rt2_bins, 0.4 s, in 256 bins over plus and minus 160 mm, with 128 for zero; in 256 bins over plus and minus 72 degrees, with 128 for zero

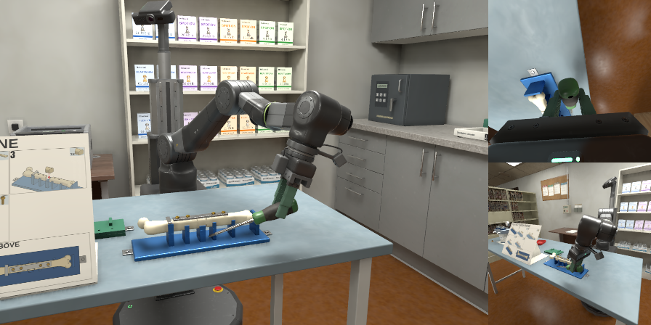R 775 84 951, -8 -32 -94, 98 -18 -2, 33. Base. Camera 1485 -268 1227, -91 35 -21, 35 94 1

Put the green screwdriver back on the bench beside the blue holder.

0 131 131 80 105 132 140 255 128 128 128
